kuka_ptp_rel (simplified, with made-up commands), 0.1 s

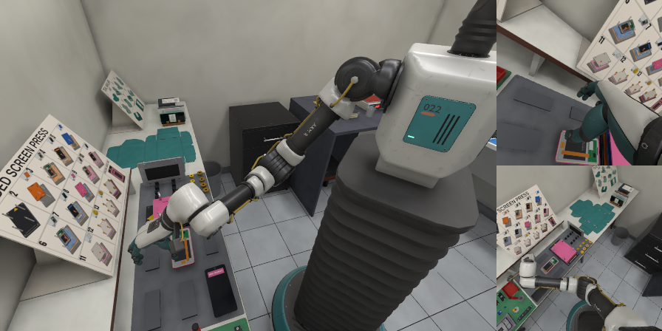R joints 13 27 85 -2 -73 49, 485 -489 109, 1 -2 -100, 65 -76 2, 76, tips 15 1 124, 24 92 125, 6 93 125, -10 40 66, -21 39 59. Torso joints 445. Base. Camera 657 -91 702, -68 -43 -60, -55 83 3

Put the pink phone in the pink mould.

PTP_REL {A1 0.12, A2 -0.07, A3 -0.18, A4 -0.05, A5 0.05, A6 -0.07}
SET_base({forward -17.4, left -10.9, turn_left 0.98})
